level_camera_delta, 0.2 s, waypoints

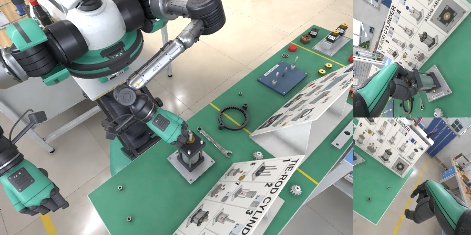R -329 522 165, -1 100 1, 71 2 -70, 21, tips 15 22 124, 15 72 125, 6 43 74, -10 40 67, -22 39 60. L -44 581 350, 26 93 27, -75 1 67, 2, tips 15 -35 125, 15 -61 126, 6 -43 74, -10 -40 66, -21 -39 60. Base. Camera 733, -6 80 60, 100 8 0

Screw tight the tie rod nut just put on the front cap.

R501500500500501500501t500500500i500500500m500500500r500500500l501501499 L502501499501523500498t501487495i502513495m500500497r500500497l501500497 B500499500
